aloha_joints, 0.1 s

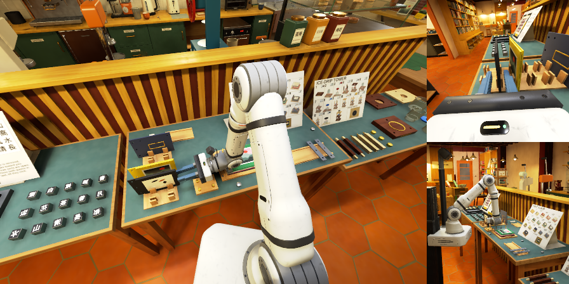R joints -23 43 131 87 82 5, 312 347 77, -43 89 -14, 90 43 1, 26. Torso joints 466. Base. Head 9 49. Camera 1 163 667, 65 10 -75, 16 -99 0
[-0.401, 0.757, 2.285, 1.512, 1.432, 0.095, 0.24, 0.466, 0.000, 0.000, 0.000, 0.156, 0.855]

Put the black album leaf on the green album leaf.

[-0.449, 0.763, 2.285, 1.563, 1.426, 0.089, 0.24, 0.466, 0.000, 0.000, 0.000, 0.155, 0.855]
